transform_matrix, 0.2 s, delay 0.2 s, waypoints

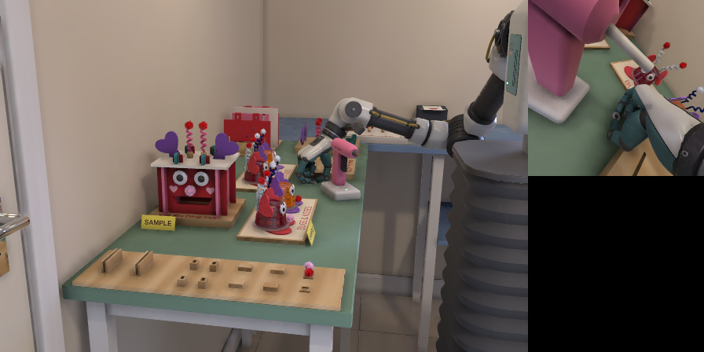R 480 -358 -6, 1 1 -100, 87 49 1, 6, tips 18 32 105, 19 61 106, 6 44 72, -10 40 64, -21 39 57. Base. Camera 344 1145 434, 17 -95 -27, -98 -18 0
matrix: -0.487 0.873 0.009 0.480 0.873 0.487 0.005 -0.358 0.000 0.011 -1.000 -0.006; gripper: 0.006; thumb: 0.018 0.032 0.105; index: 0.019 0.061 0.106; middle: 0.006 0.044 0.072; ring: -0.010 0.040 0.064; little: -0.021 0.039 0.057
base: 0.000 0.000 0.000

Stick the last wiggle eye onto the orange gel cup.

matrix: -0.486 0.874 0.005 0.479 0.874 0.486 0.016 -0.358 0.012 0.012 -1.000 -0.001; gripper: 0.002; thumb: 0.018 0.034 0.105; index: 0.018 0.058 0.106; middle: 0.006 0.044 0.068; ring: -0.010 0.040 0.061; little: -0.021 0.040 0.055
